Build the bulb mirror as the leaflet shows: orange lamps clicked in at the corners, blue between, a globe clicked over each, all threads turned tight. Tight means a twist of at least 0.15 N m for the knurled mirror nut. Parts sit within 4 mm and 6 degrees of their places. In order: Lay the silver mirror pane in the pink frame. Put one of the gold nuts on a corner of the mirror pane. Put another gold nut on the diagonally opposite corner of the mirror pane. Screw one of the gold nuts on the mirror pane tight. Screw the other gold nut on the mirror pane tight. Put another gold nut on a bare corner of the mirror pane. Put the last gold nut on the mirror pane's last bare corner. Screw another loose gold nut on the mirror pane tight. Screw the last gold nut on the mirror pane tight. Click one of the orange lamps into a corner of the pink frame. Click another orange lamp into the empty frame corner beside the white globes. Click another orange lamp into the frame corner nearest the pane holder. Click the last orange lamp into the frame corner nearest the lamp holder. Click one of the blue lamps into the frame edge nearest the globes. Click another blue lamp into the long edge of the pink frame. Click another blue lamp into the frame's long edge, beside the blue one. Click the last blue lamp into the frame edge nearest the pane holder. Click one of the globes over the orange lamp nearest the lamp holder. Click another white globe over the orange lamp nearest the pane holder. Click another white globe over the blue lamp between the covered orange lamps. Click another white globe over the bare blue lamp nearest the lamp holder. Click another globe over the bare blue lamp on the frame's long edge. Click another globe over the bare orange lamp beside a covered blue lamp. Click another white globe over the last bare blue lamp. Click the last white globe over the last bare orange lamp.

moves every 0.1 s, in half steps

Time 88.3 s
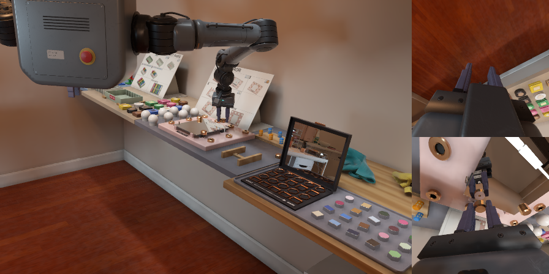C520 R524624646504596526401500513027e552524567 L354608660500600500513500599038e303506618

R391494503499474502500
R391492503500474500500
R391494500500474500500
R390494502500474500500e468492558
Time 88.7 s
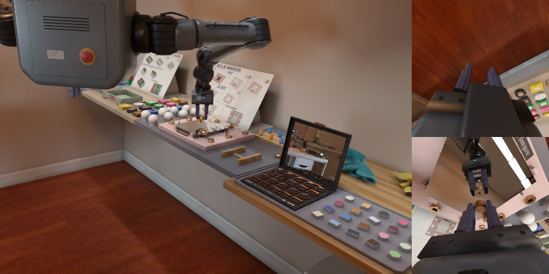C520 R503623646499596527400501496027e548524578 L354608660500600500513500599038e303507618

R391496500499474502500e462492564
R397498501499474502500e460494560
R418508500500478500500
R446518500500484500500
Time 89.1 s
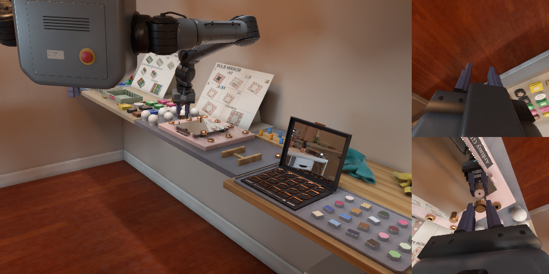C520 R479624646494596526403501475027e539523591 L354608660500600500513500599038e303507618

R472514500
hold
hold
hold
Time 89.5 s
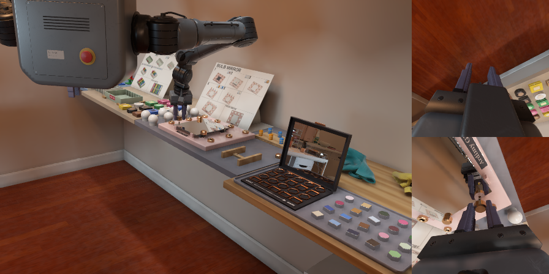C520 R477625646493596525404500474027e537524593 L354608660500600500513500599038e303507618

R503512499
R503522499502500501500
R501516498
R502504501500502500504
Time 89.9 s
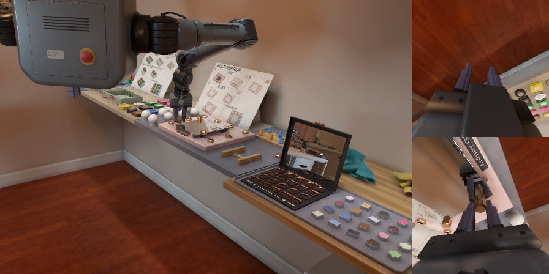C520 R477628646493596526404500474027e538526593 L354608660500600500513500599038e302507618

R502502501500516500500
R502502501500532500500
R502502501500538500500e487500518
R502502501500538500500
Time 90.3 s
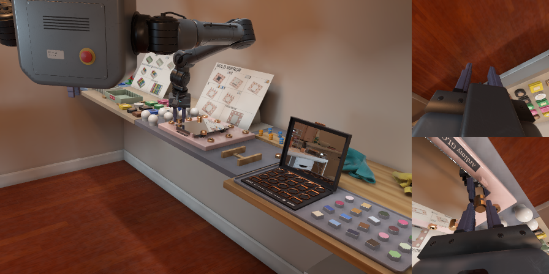C520 R477628646499596527400500496027e536526595 L354608660500600500513500599038e302506618

R502502501500538500500
R502502501500536500500
R502502501500522500500
hold
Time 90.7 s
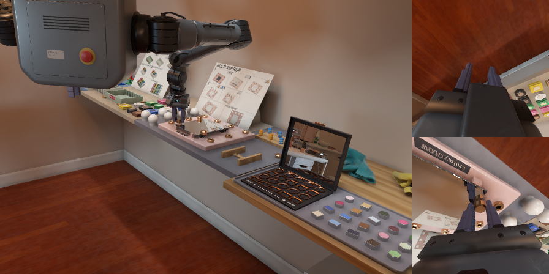C520 R477628646504596527401500516027e533527598 L354608660500600500513500599038e303506618

hold
R502502501500500500515
hold
hold
hold
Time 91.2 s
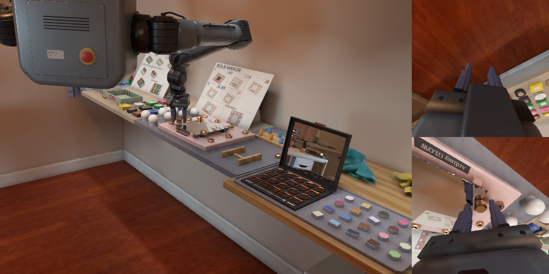C520 R478628646504596527401500517039e533527598 L354608660500600500513500599038e303506618

hold
hold
R501496498
R508476495500498500500
R517456491498492499500
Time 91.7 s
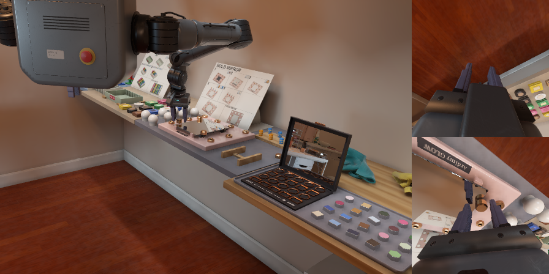C520 R478626646504596527401500516042e534526597 L354608660500600500513500599038e302506618

R543460475496480500500e540470452
R567476458495468501500
R580488448493464500500
R583496447494464499500
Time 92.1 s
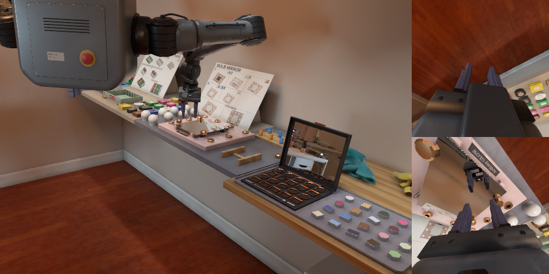C520 R492619638499597523400500495042e546522581 L354608660500600500513500599038e302507618

R581502450494464499500
R582502449494464499500e539506404
R584500450494464499500e530506406
R584500450495464497500e523510411
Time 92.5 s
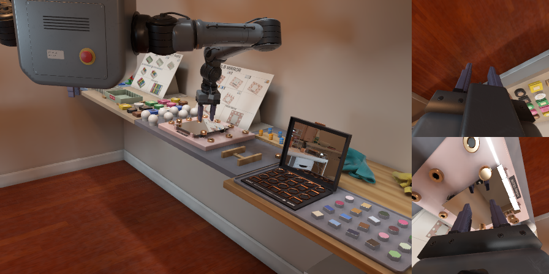C520 R510619626494598518405500467042e555524559 L354608660500600500513500599038e302506618

R583502447495462497500
R585502448495462497500
R586502449495464497500
R584500450496464495500
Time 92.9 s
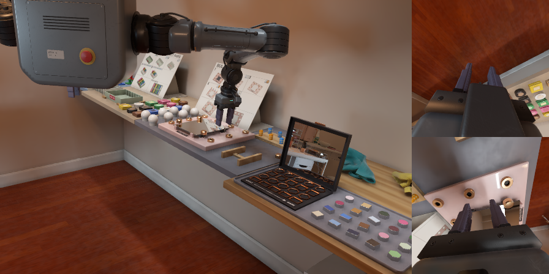C520 R529620614491599512419500442042e557528540 L354608660500600500513500599038e302507618

R584500450494464494500
R585502448494464494500
R585500451496464495500
R586500449496462495500
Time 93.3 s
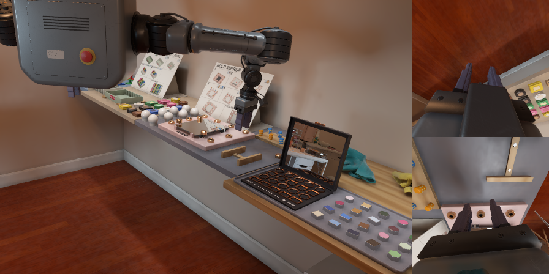C520 R548620603492599506438500422042e557530529 L354608660500600500513500599038e302506618

R586500449497462493500
R584502450497464493500
R584502450497464493500
R585506451497464493500e496488479
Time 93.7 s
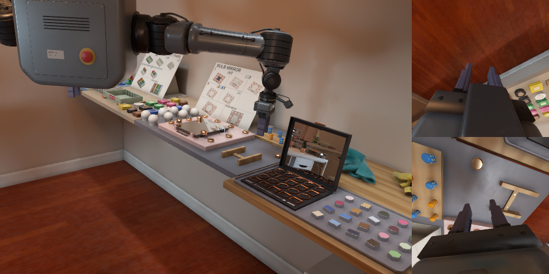C520 R567620591495600502463500407042e555530521 L354608660500600500513500599038e302506618

R579526454499464495500e499486490
R568544461500464493500
R541552478500470493500
R517552491499478495500
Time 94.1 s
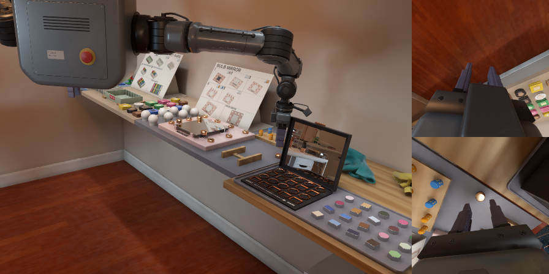C520 R581628582499600500488500401042e555528521 L354608660500600500513500599038e302507618

R505532499499488497500
hold
hold
hold
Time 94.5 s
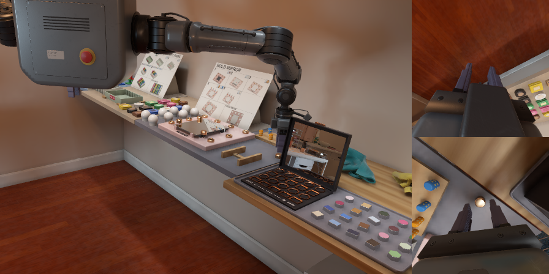C520 R582632582500600500493500400042e556528523 L354608660500600500513500599038e302507618

R499520502
R497538501
R497536501
R499526502
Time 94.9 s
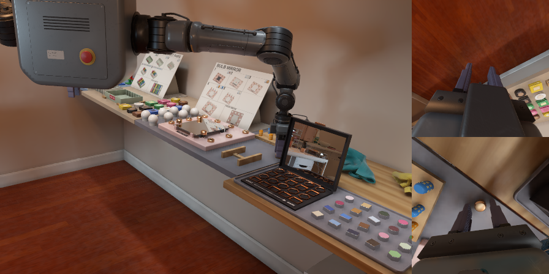C520 R581638582500600500493500400042e556529526 L354608660500600500513500599038e302507618

R500514500
hold
hold
R500498500501500498460
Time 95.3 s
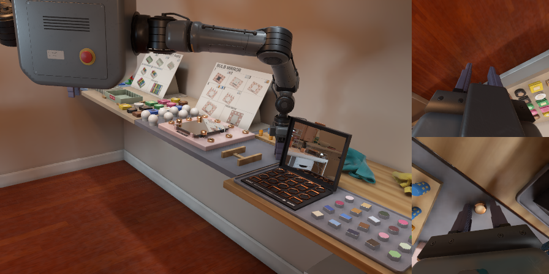C520 R581640582500600500493500400042e556529527 L354608660500600500513500599038e302507618

R500500500501500498460
R501500498500500500460
hold
R500500500500500500466
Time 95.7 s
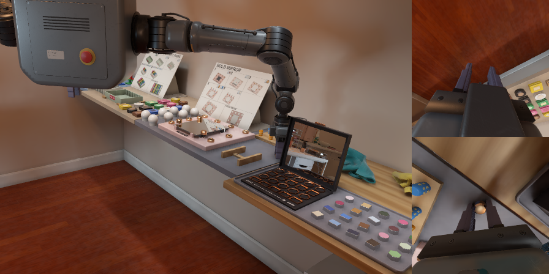C520 R581640582500600500493500400027e556529526 L354608660500600500513500599038e302507618

hold
R498500503500498500500
R484494516500490500500
R464488532500482500500
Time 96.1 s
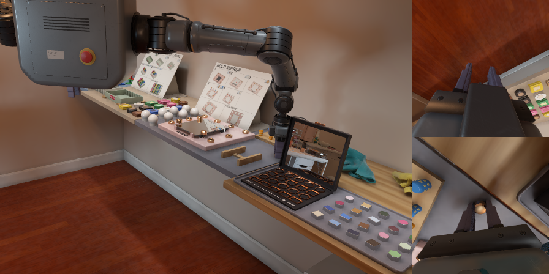C520 R580640584501600500497500400027e556529527 L354608660500600500513500599038e302507618

R448482548500476500500
R439478559499470502500
R434478563499466502500
R433478562500464500500
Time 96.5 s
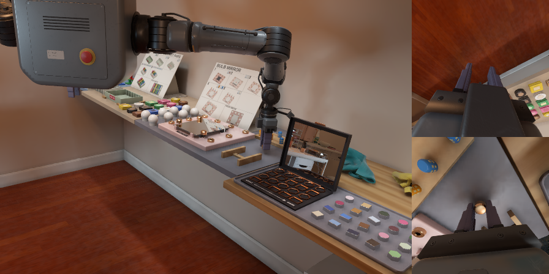C520 R567635596500600500519500402027e557529533 L354608660500600500513500599038e302507618

R433478562500466500500
R433478562500466500500
R433476562500466500500
R433476562500466500500
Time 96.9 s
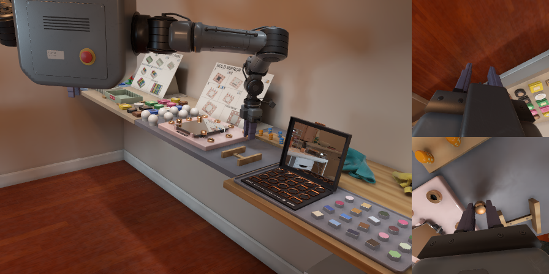C520 R552630610500600500544500410027e557529544 L354608660500600500513500599038e303507618

R433478562499466502500e494492564
R433478562499466502500e489486568
R435478561500466500500e485492568
R438486556500470500500e483496564
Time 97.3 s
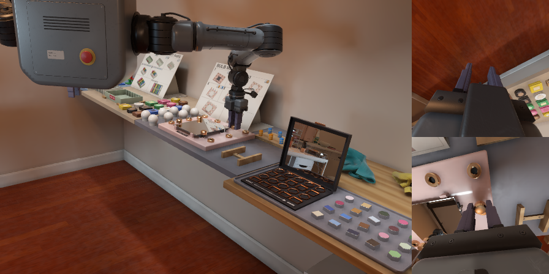C520 R537625624500600500567500425027e555528559 L354608660500600500513500599038e303507618

R450500545500476500500
R465510531500480500500
R484508516
hold
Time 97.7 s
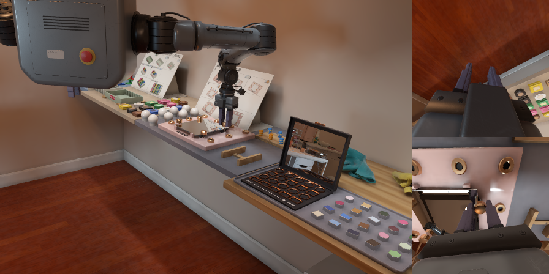C520 R529626632500600500577500436027e552528568 L354608660500600500513500599038e303506618

R500500500502500501500
hold
hold
R502506501
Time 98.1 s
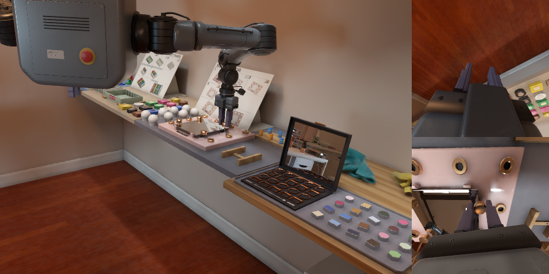C520 R529626632500600501577501436027e552528568 L354608660500600500513500599038e303506618

R502512501
R500516500498500499500
R498514499
R500508500
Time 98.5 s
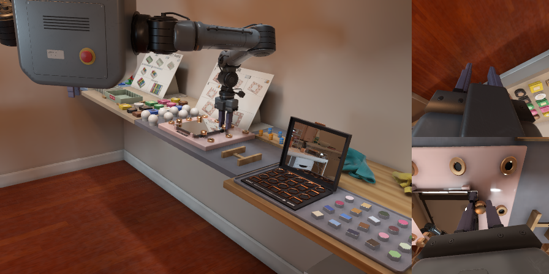C520 R529629631500600500577500436027e552529569 L354608660500600500513500599038e303506618

R500504500500500500504
R500504500500504500500
R500504500500514500500
R500504500500548500500
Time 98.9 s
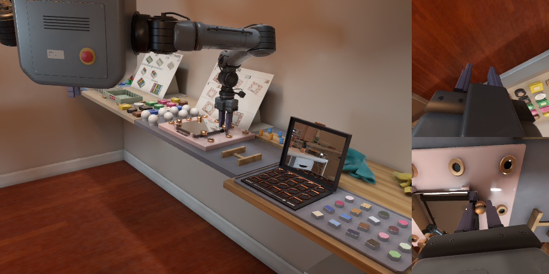C520 R529629631500600500574500432027e552529569 L354608660500600500513500599038e303506618

R500504500500584500500
R500504500501600498500
R500504500501598498500e500504500
R500502500500562500500
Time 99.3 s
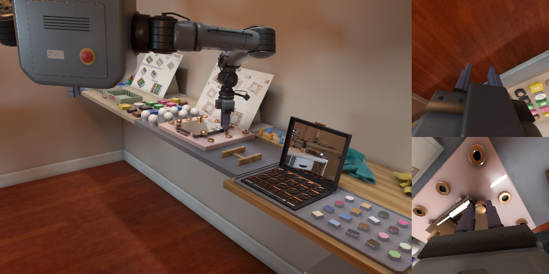C520 R529629632501600500514500401027e552530569 L354608660500600500513500599038e303506618

hold
hold
hold
R500504500500500500515
hold
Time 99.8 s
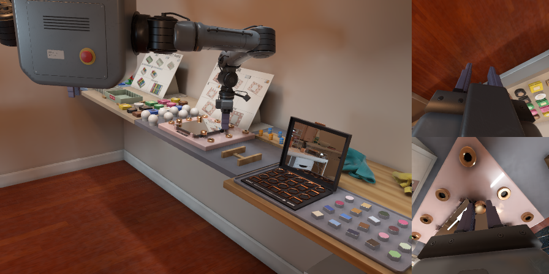C520 R529629632500600500505500400027e552530569 L354608660500600500513500599038e302506618

hold
hold
R500500500
hold
R499486502 L511502502500496500500
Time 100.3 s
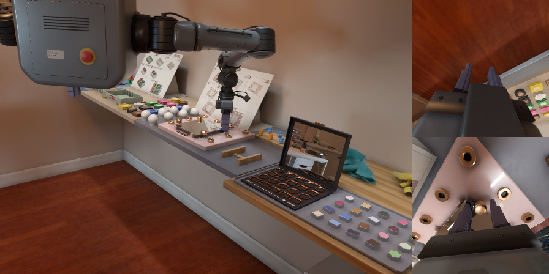C520 R529629632500600500505500400042e552531569 L354608660500600500513500599038e302506618

R492462505500496500500 L531504502500488500500
R476450516500486500500 L555506505500480500500
R453456532500474500500 L577508508500474500500
R431472545500466500500 L587508510500470500500
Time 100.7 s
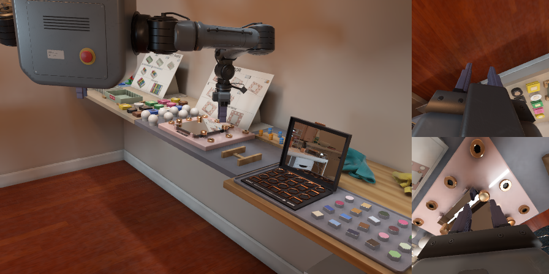C520 R523620635500600500516500401042e550528572 L365610661500600500499500600038e311508624

R423484552500462500500e465482570 L590508509500468500500
R421492551500462500500e455464576 L588508508500468500500
R423494552500464500500e450462575 L591510508501468498500
R423494552500464500500e446478570 L588512508501468498500
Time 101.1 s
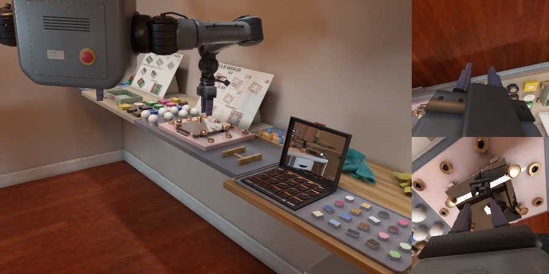C520 R506618647501600500544500410042e541522589 L386612663500600500474501597038e327512631

R421494551500464500500 L588514508502468501500
R421494551500464500500 L573518506502472501500
R421494551499464502500 L551522505501480498500
R418494551499464502500 L527520502500488500500
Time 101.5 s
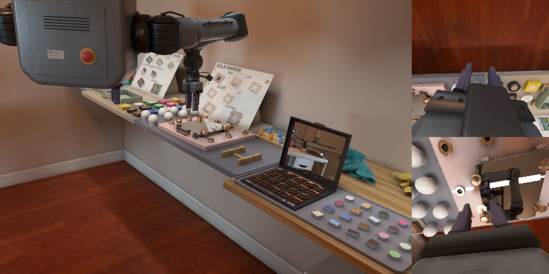C520 R489616659500600499567499426042e528521603 L402616664500600500454500589038e341517634

R420494552502464501500 L511510502
R423494552502464501500
R421494551500464500500e417490546
R420494552501464498500
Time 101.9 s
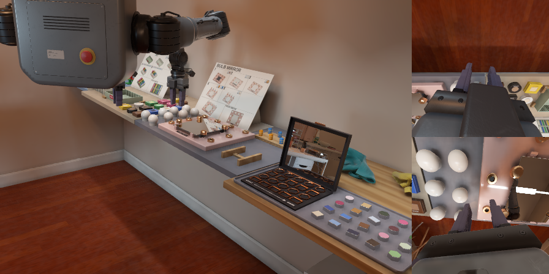C520 R471615670500600499585500448042e510520615 L403617664500600500453500588038e343518635

R420496552500464500500
R432504543500468500500
R449514535502474501500
R469516521502482501500
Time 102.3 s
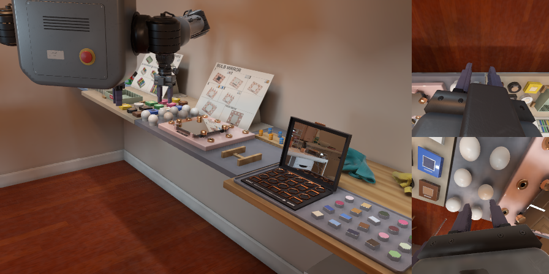C520 R456616680500600500595500470042e492521621 L403617665500600500453500588038e343518635

hold
R499502502
hold
hold
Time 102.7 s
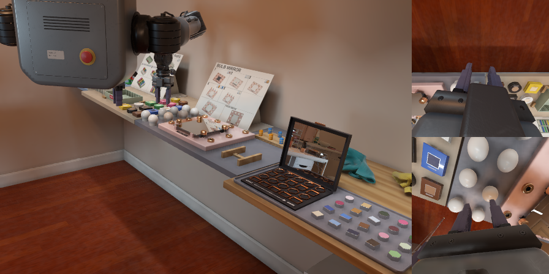C520 R454617682500600500596500473042e489522622 L403617664500600500453500588038e343518635

B500500497
B500500487
B500500474
B500500461
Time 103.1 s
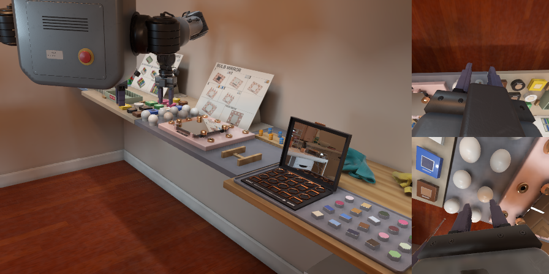C520 R460617680500600500595500469042e493522619 L408617665500600500456500590038e347518637

B500500450
B500500441
B500500434
B500499430
